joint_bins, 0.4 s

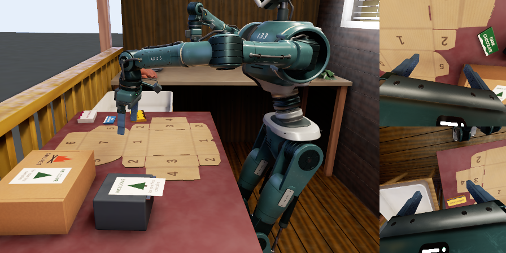R joints 67 89 -37 123 -73 115 -143, 296 -392 301, 0 0 -100, 0 100 0, 110. L joints 96 30 -105 70 99 -73 23, 595 178 142, 11 -9 -99, 28 96 -5, 110. Torso joints 447. Base. Camera 523 1174 476, -12 -94 -33, -99 13 1

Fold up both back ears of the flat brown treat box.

128 128 128 128 128 129 128 255 128 133 128 126 144 114 144 255 127 128 128 128
